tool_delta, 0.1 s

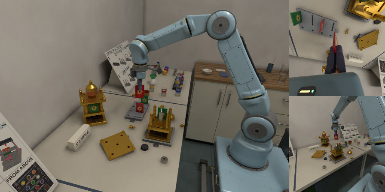R -9 392 839, 0 100 0, 27 0 -96, 3. Base. Camera 590, 2 46 89, 100 -3 0

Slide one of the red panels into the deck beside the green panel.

R505513451500500467497 B500500500
